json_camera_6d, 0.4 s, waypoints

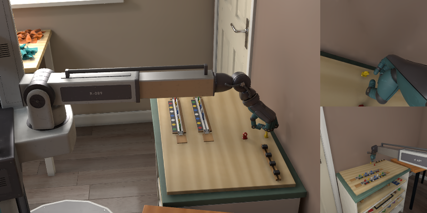R 400 97 1730, -3 86 50, 93 21 -29, 3, tips 18 32 104, 18 63 105, 6 37 87, -8 31 78, -18 32 71. Base. Camera 1793, -3 -87 -50
{"arm": {"position": [0.400, 0.097, 1.730], "rotation": [0.355, -0.459, 0.814, 0.934, 0.205, -0.292], "gripper": 0.003, "thumb": [0.018, 0.032, 0.104], "index": [0.018, 0.063, 0.105], "middle": [0.006, 0.037, 0.087], "ring": [-0.008, 0.031, 0.078], "little": [-0.018, 0.032, 0.071]}, "base": [0.000, 0.000, 0.000]}

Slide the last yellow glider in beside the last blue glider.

{"arm": {"position": [0.407, 0.089, 1.728], "rotation": [-0.018, -0.227, 0.974, 1.000, -0.012, 0.015], "gripper": 0.005, "thumb": [0.017, 0.030, 0.104], "index": [0.018, 0.065, 0.105], "middle": [0.006, 0.037, 0.087], "ring": [-0.009, 0.032, 0.078], "little": [-0.018, 0.033, 0.070]}, "base": [0.000, 0.000, 0.000]}
